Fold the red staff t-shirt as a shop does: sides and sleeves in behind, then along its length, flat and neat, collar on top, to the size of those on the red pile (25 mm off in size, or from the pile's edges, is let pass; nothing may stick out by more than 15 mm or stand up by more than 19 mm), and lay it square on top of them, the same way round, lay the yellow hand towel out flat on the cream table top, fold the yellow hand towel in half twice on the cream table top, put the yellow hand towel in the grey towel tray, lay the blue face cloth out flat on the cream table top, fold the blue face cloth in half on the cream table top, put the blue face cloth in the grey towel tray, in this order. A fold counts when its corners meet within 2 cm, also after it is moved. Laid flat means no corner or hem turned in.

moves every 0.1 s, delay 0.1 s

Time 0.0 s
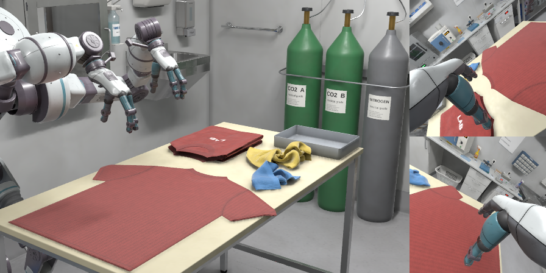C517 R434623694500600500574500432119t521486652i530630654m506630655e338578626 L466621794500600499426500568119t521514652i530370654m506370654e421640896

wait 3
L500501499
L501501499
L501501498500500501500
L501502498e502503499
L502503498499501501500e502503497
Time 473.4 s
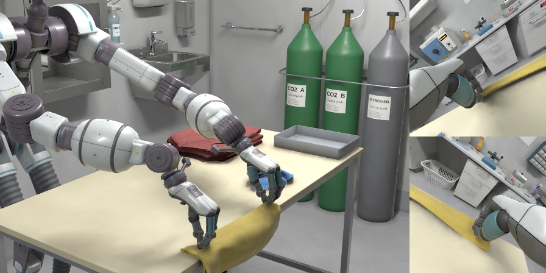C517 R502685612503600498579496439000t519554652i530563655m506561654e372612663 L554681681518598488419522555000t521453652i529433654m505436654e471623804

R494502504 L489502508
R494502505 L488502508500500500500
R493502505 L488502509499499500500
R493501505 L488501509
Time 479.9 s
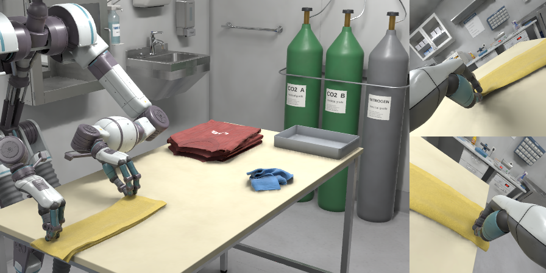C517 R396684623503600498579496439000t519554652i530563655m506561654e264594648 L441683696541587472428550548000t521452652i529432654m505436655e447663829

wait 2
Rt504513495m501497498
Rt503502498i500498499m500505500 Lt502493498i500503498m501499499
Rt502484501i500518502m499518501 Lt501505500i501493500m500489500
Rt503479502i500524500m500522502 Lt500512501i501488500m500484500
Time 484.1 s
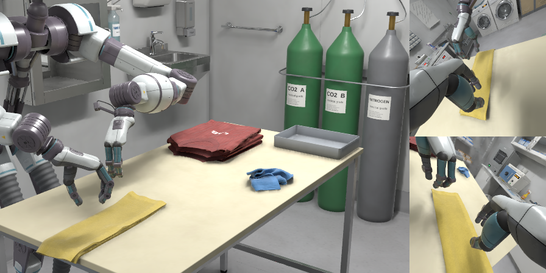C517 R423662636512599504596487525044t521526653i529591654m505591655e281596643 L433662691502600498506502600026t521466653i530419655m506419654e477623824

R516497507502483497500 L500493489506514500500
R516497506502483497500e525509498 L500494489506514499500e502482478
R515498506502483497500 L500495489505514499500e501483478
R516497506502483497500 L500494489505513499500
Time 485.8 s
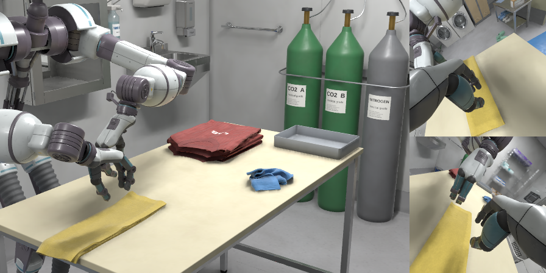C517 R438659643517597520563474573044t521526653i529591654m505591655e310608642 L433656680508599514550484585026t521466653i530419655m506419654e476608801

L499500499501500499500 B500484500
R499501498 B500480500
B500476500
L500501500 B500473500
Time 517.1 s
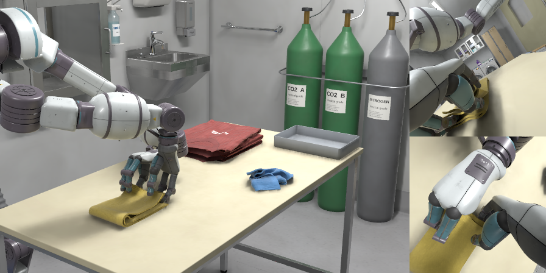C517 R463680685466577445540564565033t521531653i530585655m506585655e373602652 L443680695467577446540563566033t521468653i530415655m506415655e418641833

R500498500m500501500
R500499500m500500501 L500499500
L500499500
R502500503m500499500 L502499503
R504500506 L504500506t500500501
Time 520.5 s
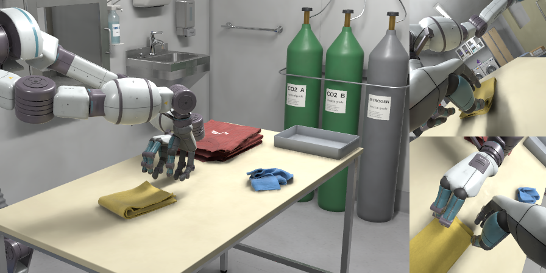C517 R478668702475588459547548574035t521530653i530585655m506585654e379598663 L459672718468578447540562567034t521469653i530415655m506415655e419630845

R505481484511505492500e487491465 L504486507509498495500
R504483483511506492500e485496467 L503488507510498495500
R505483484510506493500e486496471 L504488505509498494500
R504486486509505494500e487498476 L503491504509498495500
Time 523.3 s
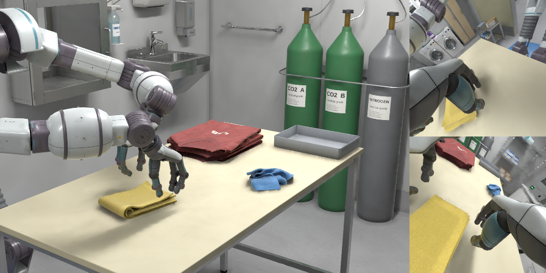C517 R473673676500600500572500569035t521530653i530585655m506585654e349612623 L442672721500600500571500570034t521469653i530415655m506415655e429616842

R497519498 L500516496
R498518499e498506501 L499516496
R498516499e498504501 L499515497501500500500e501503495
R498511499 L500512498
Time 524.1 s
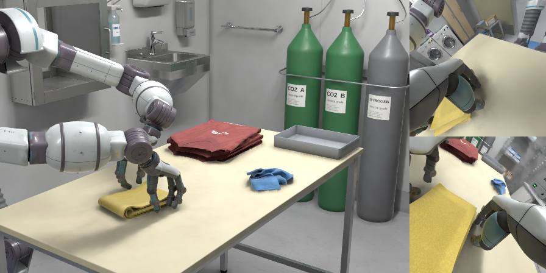C517 R471685675500600500572500569035t521530653i530585655m506585654e347617624 L441683719500600501571500570034t521469653i530415655m506415655e429620839

hold
hold
L501500499
hold
R500500501 L502500498
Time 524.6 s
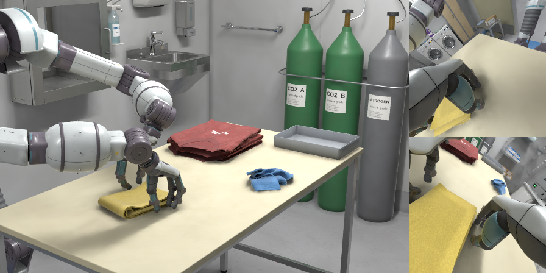C517 R471685675500600500572500569035t521530653i530585655m506585654e347617624 L442683719500600501571500570034t521469653i530415655m506415655e429620839

L503500497
L503500496
L503500496
L504500496
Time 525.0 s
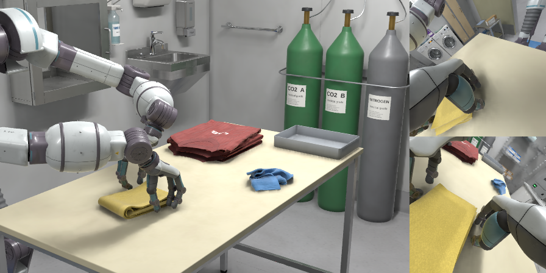C517 R471685676500600500572500569035t521530653i530585655m506585654e347617624 L443683718500600501571500570034t521469653i530415655m506415655e429621837

R499500501 L504500497
L503500497
L503500497
hold
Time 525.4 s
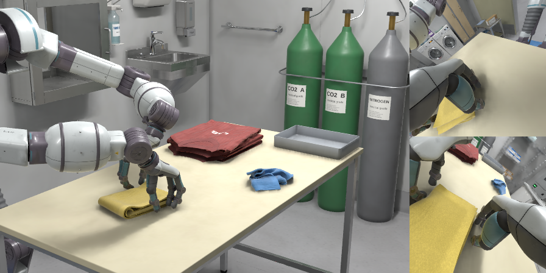C517 R471685676500600500572500569035t521530653i530585655m506585654e347617624 L444683716500600501571500570034t521469653i530415655m506415655e430622835

R500501500 L502501498
hold
hold
hold
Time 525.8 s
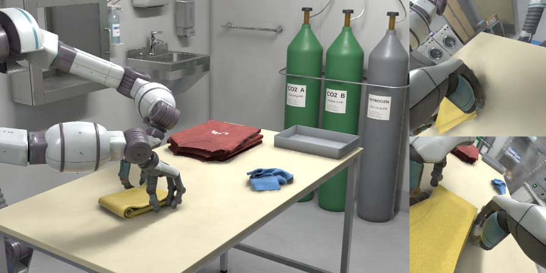C517 R471685676500600500572500569035t521530653i530585655m506585654e347617624 L445683715500600501571500570034t521469653i530415655m506415655e430622835

R500498500 L499498501
R500496499 L499496501
R501493499 L499494501
R501491499 L498493502
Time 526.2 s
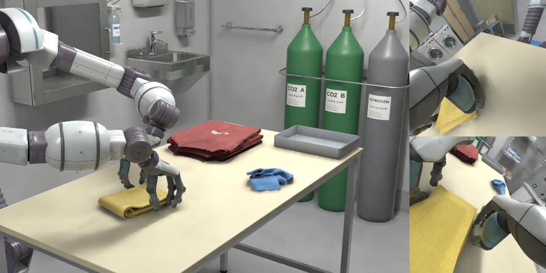C517 R471684676500600500572500569035t521530653i530585655m506585654e347617624 L445682715500600501571500570034t521469653i530415655m506415655e430622835

R502489499 L498492503
R501489498 L498491503
R501490498 L498491502
R501491499 L499492501
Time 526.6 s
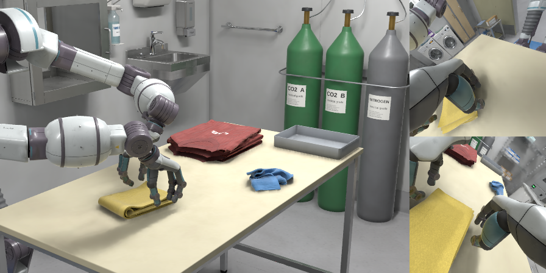C517 R471679675500600500572500569035t521530653i530585655m506585654e348615623 L444678716500600501571500570034t521469653i530415655m506415655e430620836

R501492502 L502494500498500502500
R502493505 L504494500497500503500
R503493510 L507495500495500505500
R505492514 L510494500492500508500
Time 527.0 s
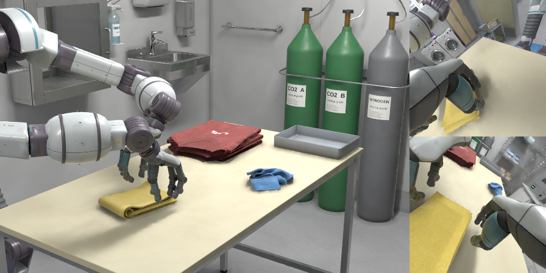C517 R472676676500600500572500569035t521530653i530585655m506585654e348614623 L445675716497600497571504570034t521469653i530415655m506415655e430619837

R506492518e509494506 L513495500490500510500
R506492520e510493507 L515495500489500511500
R506493521500499500500e510495508 L515496499489500511500
R507494522e511497510 L515496499489500511500
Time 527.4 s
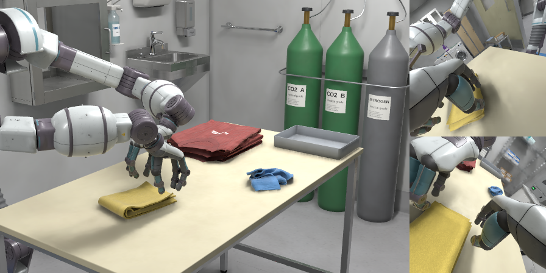C517 R474672684500600499572500569035t521530653i530585655m506585654e352611625 L450672716482597482569525568034t521469653i530415655m506415655e428622838

R507494522e511497511 L515497499489500512500
R507493520e510497510 L515497499489501511500
R506495518501500500500e508497509 L513498499490500510500
R504497515 L510499499492500509500
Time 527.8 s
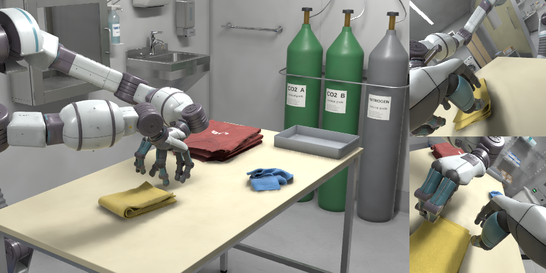C517 R477670694500600500571500570035t521530653i530585655m506585654e357610631 L456670715464587465562550560034t521469653i530415655m506415655e427629833

R503497510 L507499499494500506500
R502499507 L504500499497500503500
L502500499499500501500
hold
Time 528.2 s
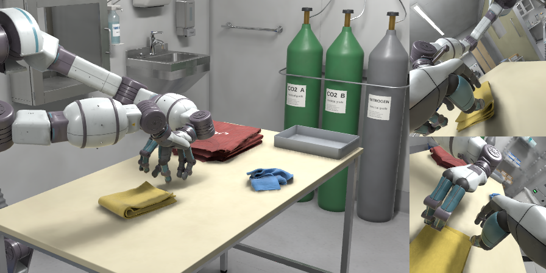C517 R478669698500600500571500570035t521530653i530585655m506585654e359609632 L458670714459582460559557557034t521469653i530415655m506415655e427631830

R500500500 L500500500500500500500
hold
R500500500i500501500
Rt519507501i500513501m500506502
Rt549530491i503544497m499529505
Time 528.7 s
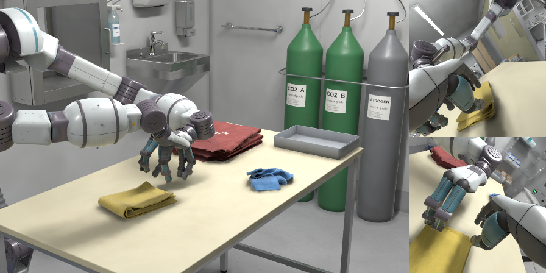C517 R479669698500600500571500570035t522531653i530586655m506586654e359609633 L458670714459582460559558557034t521469653i530415655m506415655e427631830

Rt561554472i505568483m500570495
Rt543570453i507571466m500584478
Rt502570446i504540475m501565470
Rt486545465i502517485m501529480
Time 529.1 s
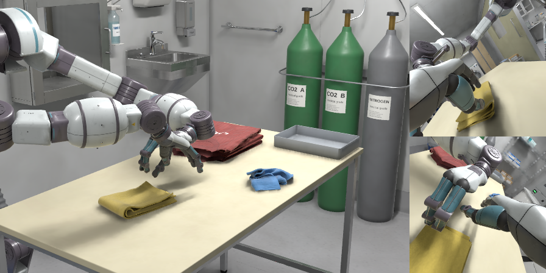C517 R479669698500600501571500570051t592595617i536664632m505668645e359609633 L458670714459582460559558557034t521469653i530415655m506415655e427631830

Rt487519486i501508493m501511489
Rt497499502i496493507m500497502
Rt496483512i489455530m499448524
Rt486467516i489414534m500390507
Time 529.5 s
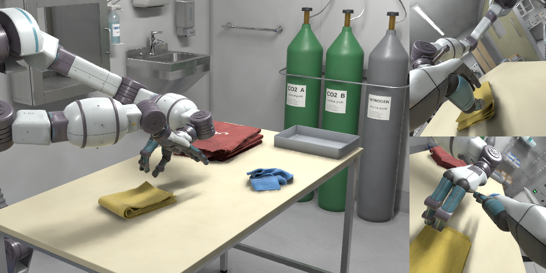C517 R479669698500600501571500570031t579622596i534667631m506681634e359609633 L458670714459582460559557557034t521469653i530415655m506415655e427631830

Rt468455510i495409516m502386461
Rt451451494i499441501m503431439
Rt455451494i500477497
Rt455451494i499492498
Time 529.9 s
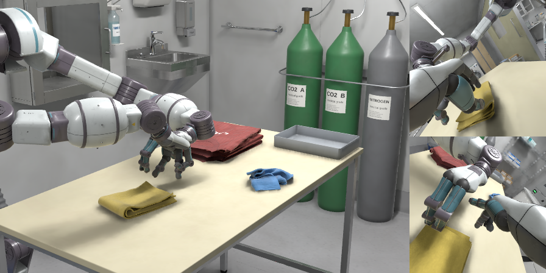C517 R479669698500600500571500570000t577605609i524574657m508556600e359609633 L458670714459582460559557557034t521469653i530415655m506415655e427631830

Rt460453491i499494499
Rt462453489i499495499 Lt500502500i500498500m500498500
R502498497t461451488i498494498 L499500498t500503500i500497500m500497500
R504495493500501500500t461451488i498494498 L498499496501500499500
R507492489500502500500t464452489i497495498 L496497492503500497500e504494500
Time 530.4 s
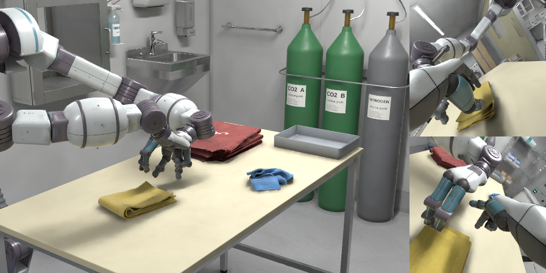C517 R479668697500600500571500570000t574604612i524573657m508554594e359609633 L458670714459582460559558557037t521471653i530413655m506413655e427631830

R509490485500503500500t465453489i496494498 L494495489504500496500e505492500
R511487480499504500500t463451490 L492494487504500495500
R512486478499505500500t459449495i496496499 L491494485505500495500
R512486478500505500500t458448496 L489493482506500494500
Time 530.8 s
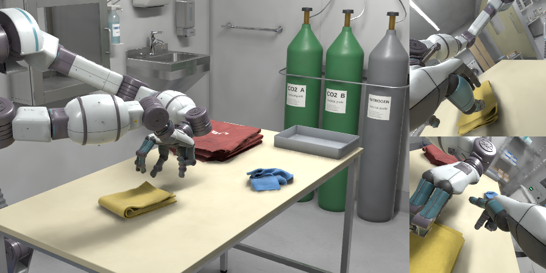C517 R483664691500600500574500567000t581607604i524571656m508554593e360606632 L456668710464586464562551560040t521472653i530412655m505412655e428629829

R511487477500505500500t458447496i496498499 L488494480506500493500
R509489478500505500500t456445494i497499499 L489493479506500493500
R506491481500504499500t456444493 L489493480507500493500
R503493483499503499500t457446495i497498499e498492494 L488494480507500493500e509491488
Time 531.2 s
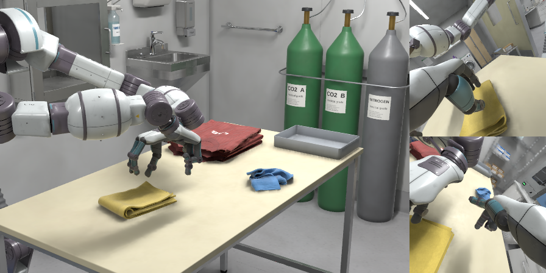C517 R487659681500600500579500561000t581608604i524573657m508554593e361603632 L451666702472592473566539564040t521472653i530412655m505412655e431627826

R501494484499503500500t457446494i498497499 L488495480506499493500
R500495483500504500500t457445494 L489496481506499494500
R499497483500504500500t455444493 L489498483506500494500
R499497482500503500500t454444493 L490499483505500494500
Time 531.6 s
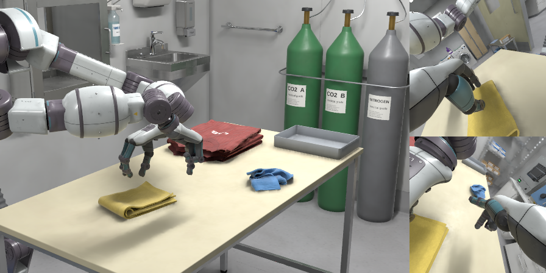C517 R488656674500600500582500557000t581608604i524573657m508554593e359601629 L447664694482597483569525568040t521472653i530412655m506412655e435624820

R498496482500503500500t456445493i499498500 L489501483505501494500
R497497481500504500500t456445494 L490502483506501494500
R496497482500503500500t455444493 L489504482506500493500
R496497482500503500500t453443492i499499500 L489505481506500493500e506495479
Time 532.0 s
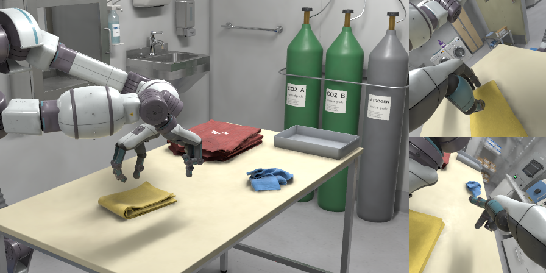C517 R488654666500600500585500552000t581607604i523575657m508554593e357600626 L443664686491599491571513569040t521472653i530412655m505412655e437623812

R496497482500503500500t453443492 L488506482507500493500e506495477
R497497483500503500500t454445493 L489506482506500493500e505496477
R496499485500503500500t455444493 L489508482506501494500
R497498486t454445493 L491506484505501494500
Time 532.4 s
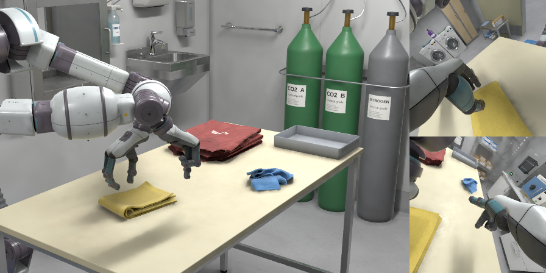C517 R486653658500600500587500548000t581607604i523576657m508554593e354599623 L438667679501600501572498569040t521472653i530412655m505412655e440621802

R497498487500502500500t454445494i500498499e494495493 L491506485505500494500
R497498490500502500500t452443492 L492506488504500495500
R498498492t454444493 L493505490503501496500
R498500494500501500500t453445493i500501499 L496503493503500497500
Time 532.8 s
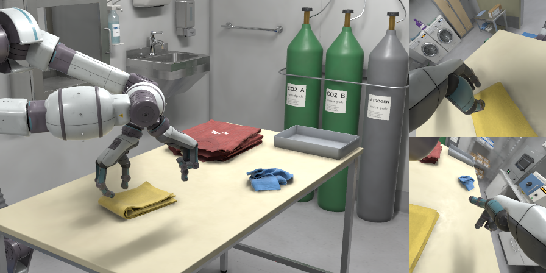C517 R484652653500600500589500546000t581607604i524574657m508554593e352598620 L435670673510599509572487568040t521472653i530412655m505412655e440621793

R499500496t453444492 L497502495
Rt453445493
Rt451443492
R500499501t451443492
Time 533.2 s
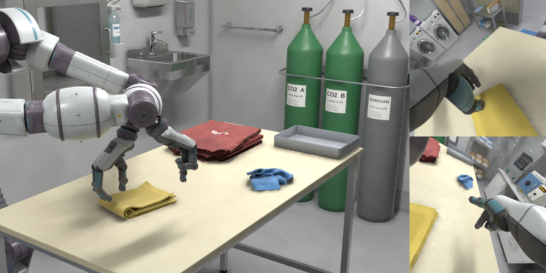C517 R484652651500600500589500545000t581607604i524573657m508554593e351598619 L433671670512599512571483568040t521472653i530412655m505412655e441621790

Rt456446491
Rt460448486i499500499
Rt460448488i499500499
Rt457446492 L500501500
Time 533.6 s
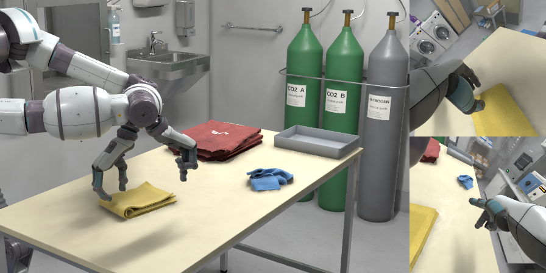C517 R484652651500600500589500545000t580607605i524574657m508554593e351598619 L433671671512599512571483568040t521472653i530412655m505412655e441621790

Rt454444492 L500503500
Rt453443492 L500506500
Rt455445493 L500510499
Rt455445493 L500512499500501499500
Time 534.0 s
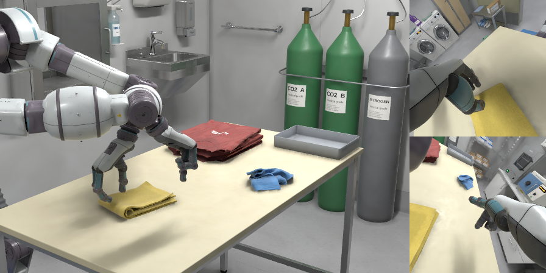C517 R484652651500600500589500545000t581607604i524573657m508554593e351598619 L433673671512599512571483568040t521472653i530412655m505412655e440622790

Rt454444492 L499514499
Rt452443492 L499514500
Rt452443491 L499513500
Rt454445493i499501500 L500510500
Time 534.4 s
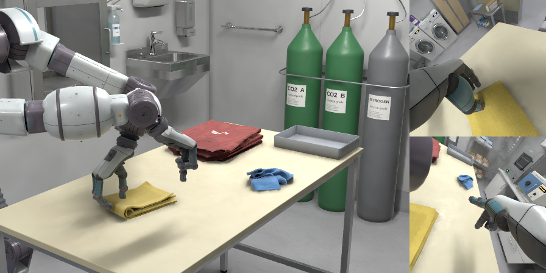C517 R484652651500600500589500545000t581607604i524573657m508554593e351598619 L433679670513598512572482567040t521472653i530412655m505412655e439624789

Rt452443492 L500508500
Rt453445493i500501499 L500505500
Rt452443492
Rt452443491
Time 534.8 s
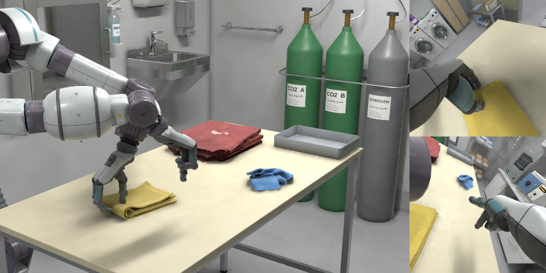C517 R484652651500600500589500545000t581607604i524574657m508554593e351598619 L433682670513598512572483567040t521472653i530412655m505412655e438625789

Rt453444492
Rt453444492i500502500
Rt453445493
Rt453445493 L500501500
Rt451443492 L500502501501499501500
Rt451443491 L500503501
Rt455446490 L500503500500500500500
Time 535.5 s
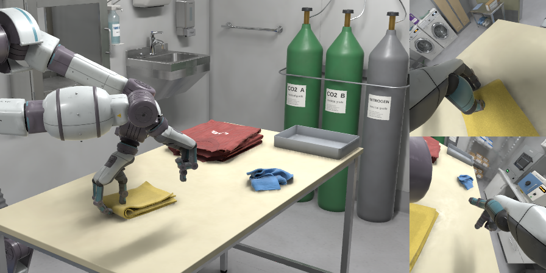C517 R484652651500600500589500545000t577605609i524574657m508554593e351598619 L433682671512598513571483568040t521472653i530412655m505412655e438626789

Rt460448486i499500499 L500503500
Rt460447484i499500499 L500503500
Rt460447484i499500499 L501503501
Rt462449485 L501503501
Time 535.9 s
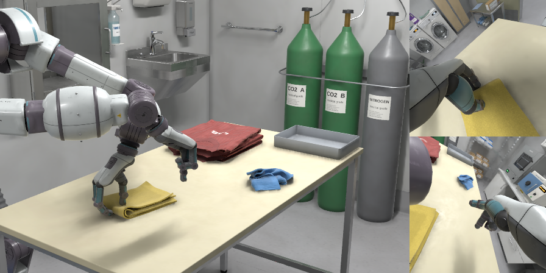C517 R484652651500600500589500545000t574604611i523574657m508554593e351598619 L433684670512598512572482568040t521472653i530412655m505412655e438626789

Rt463449486i498499499
Rt461448488
Rt458447493 L500501500
Rt456445493 Lt500501500
Rt456446494i498501499
Rt454444492
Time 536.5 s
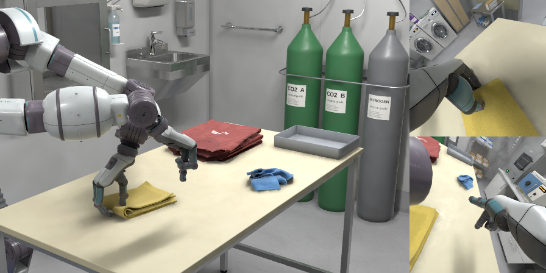C517 R484652651500600500589500545000t581607604i524573657m508554593e351598619 L433684671513598512572482568039t521472653i530412655m505412655e438626789

Rt454444492 Lt500497501i500504500m500504500
Rt455445493 L501501501t500496500i500505500m500505500
Rt455445493i499501499 Lt500495500i500505500m500505500
Rt454444492 L501501501t500495500i500506500m500505500
Rt453443492 L501502501t500495500i500506500m500505500
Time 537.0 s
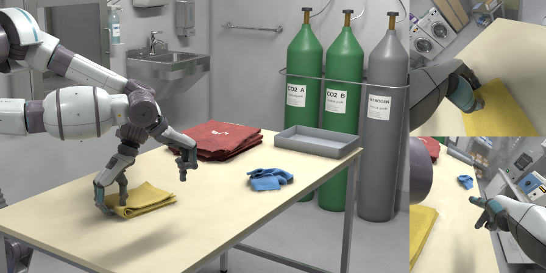C517 R484652651500600500589500545000t581607604i524573657m508554593e351598619 L434684671513598513572482568032t521469653i530417655m506417655e438626790

Rt453443492 L501502501t500495500i500506500m500506500
Rt454445493 L501502501t500494500i500506500m500506500
Rt452443492 L501502501t500493500i500506500m500506500
Rt454445493 L501502501t500498499i500507499m500506499
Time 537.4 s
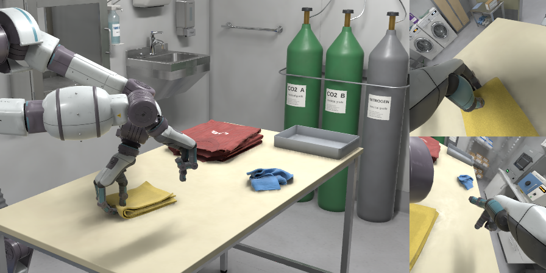C517 R484652651500600500589500545000t581607604i524573657m508554593e351598619 L434684671513598512572482568022t521466654i530424655m506424655e438626790

Rt452443492 L501502501i500507499m500506499
Rt452443492i500502500 L502502501i500507500m500506500
Rt453444492 L502502502i500506500
Rt453444493 Li500507500m500505500
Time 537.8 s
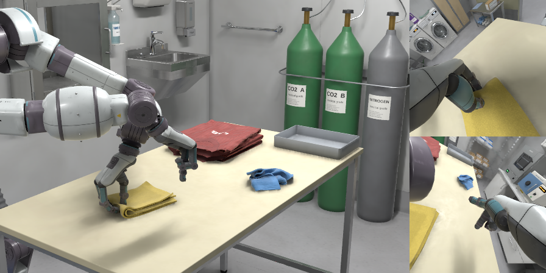C517 R484652651500600500589500545000t581607604i524573657m508554593e351598619 L435684672513598512572482568017t521467653i530430656m505430655e438626790

Rt453445493 Li500508499m500506500
Rt453445493 Li500508498m500506499
Rt451443492 L501503500m500507499
Rt451443491 Lt502489498i499507497m501503498
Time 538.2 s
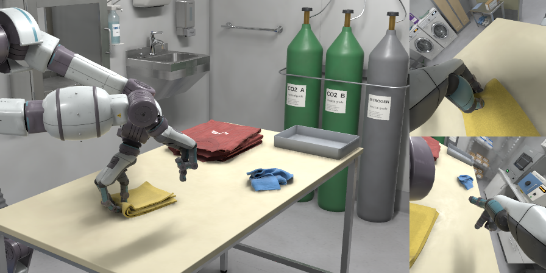C517 R484652651500600500589500545000t581607604i524573657m508554593e351598619 L435684672513598512572482568013t520469654i530436655m505435655e438626791

Rt455446490 Lt502482496i499510496m501503497
Rt460448486i499500499 Lt503477495i499513495m501504497
Rt460447484
Rt460447484 Lm500505498
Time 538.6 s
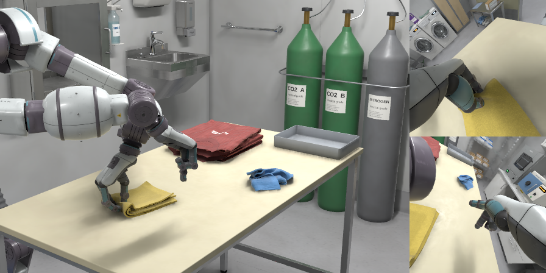C517 R484652651500600500589500545000t574604611i523574657m508554593e351598619 L435684672513598512571482568009t520467654i530439654m506436654e438626791

Rt462449485i498500499 L499502500
Rt463449486i498499499 Lt502478495m500506498
Rt461448488 L500501500
Rt458447493 L501499501
Rt457445493 L501496501t503477494m501506497
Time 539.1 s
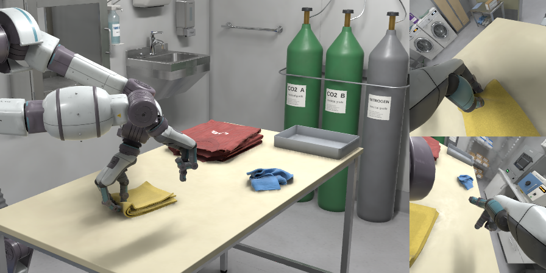C517 R484652651500600500589500545000t581607604i524572657m508554593e351598619 L435684672513598513571482568008t520467654i530439654m506437655e438626790

Rt456446494 L501493501i499511496
Rt454444492 L502489502500499500500
Rt454444492i498501499 L503486503
Rt455445493 L503484503499499500500m500507497
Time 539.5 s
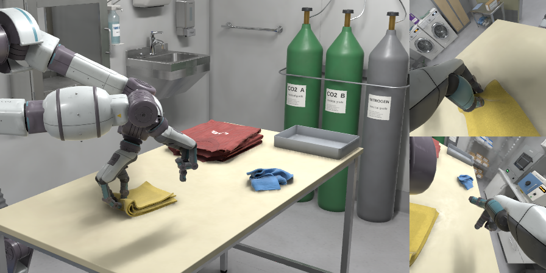C517 R484652651500600500589500545000t581607604i524572657m508554593e351598619 L435681673513598512571482568007t520466654i530440654m506437654e439625791

Rt455445493i499501499 L503483503499498500500
Rt455444492 L504483503
Rt453443492 L504484503500499501500t503477494
Rt453443492 L504486503
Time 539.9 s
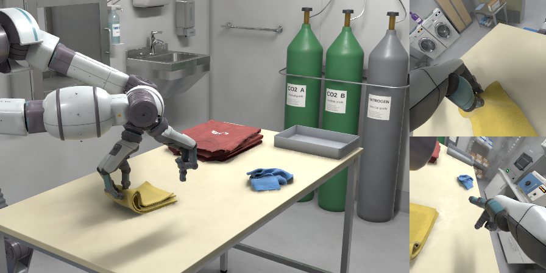C517 R484652651500600500589500545000t581607604i524572657m508554593e351598619 L437673674512599512570483570007t520466654i530440654m505438654e440622793

Rt454445493 L504486504500499500500
Rt452443492 L505485505500498500500
Rt454445493 L505484506500497500500
Rt452443492 L506483507500497500500
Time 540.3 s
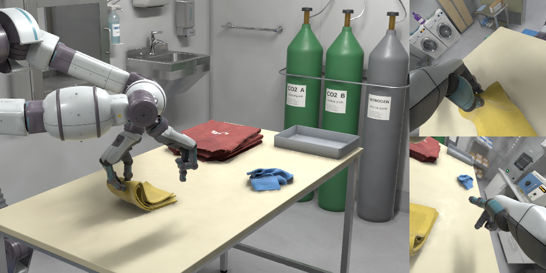C517 R484652651500600500589500545000t581607604i524572657m508554593e351598619 L439667676512599512569484571007t520466654i530440654m505438655e441620795

Rt452443492i500502500 L507483507500498501500
Rt453444492 L508483508500498501500e504490509
Rt453444493 L508483508500497501500e504489510
Rt453445493 L507483508500497500500
